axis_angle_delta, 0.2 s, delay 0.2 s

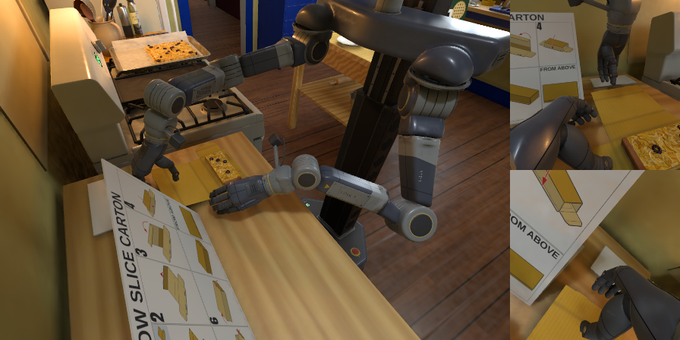R 682 -71 971, -24 1 -97, 97 -2 -24, 54, tips 15 13 124, 21 82 125, 4 83 125, -13 83 121, -27 88 110. L 540 16 927, 19 -61 -77, -97 0 -24, 70, tips 15 -5 125, 21 -89 126, 4 -90 125, -12 -90 122, -27 -90 109. Base. Camera 756 466 1499, -41 -59 -69, -83 55 2

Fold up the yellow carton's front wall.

right position: 0.6 -1.3 -1.9; rotation: -0.43 0.85 -0.30 1.2; gripper: 5.0; thumb: 0.0 -0.1 0.0; index: 0.0 -0.4 0.0; middle: 0.0 -0.3 0.0; ring: 0.0 -0.5 0.0; little: 0.0 -0.7 -0.1
left position: 0.2 0.0 -0.8; rotation: 0.60 -0.79 0.17 0.9; gripper: 7.0; thumb: -0.9 0.0 -0.1; index: 0.0 0.0 0.0; middle: 0.0 0.0 0.0; ring: 0.0 0.0 0.0; little: 0.0 -0.1 0.0
base: 0.0 0.0 0.0
